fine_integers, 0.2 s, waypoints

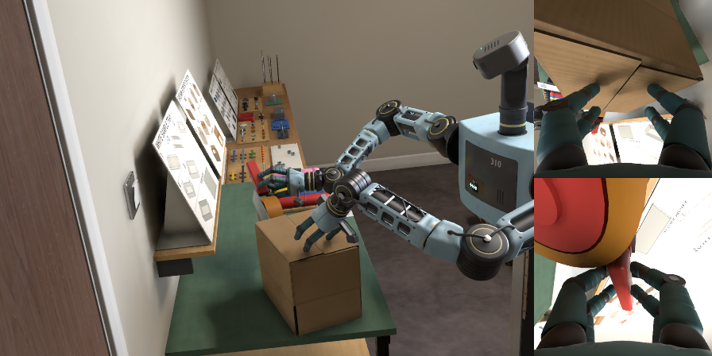R 555 -517 1036, 92 -39 3, 15 43 89, 16, tips 17 -17 132, 19 15 130, -19 16 130, -19 -16 131. L 557 -106 1040, 22 -60 -77, 94 34 0, 61, tips 19 39 131, 19 -38 131, -19 -40 131, -19 40 131. Base. Camera 1062 1179 1756, -27 -89 -37, -94 33 -11
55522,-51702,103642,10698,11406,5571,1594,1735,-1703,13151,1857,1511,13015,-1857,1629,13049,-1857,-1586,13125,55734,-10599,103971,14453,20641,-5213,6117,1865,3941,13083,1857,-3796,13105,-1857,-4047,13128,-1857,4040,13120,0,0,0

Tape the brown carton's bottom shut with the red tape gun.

55621,-51306,103717,10802,11412,5707,126,1814,616,12103,1857,-1044,11622,-1857,-1625,11223,-1857,1642,11312,55831,-10616,103498,14433,20650,-5232,6737,1864,4141,13084,1857,-4196,13205,-1857,-4060,13122,-1857,4075,13122,-3,11,2
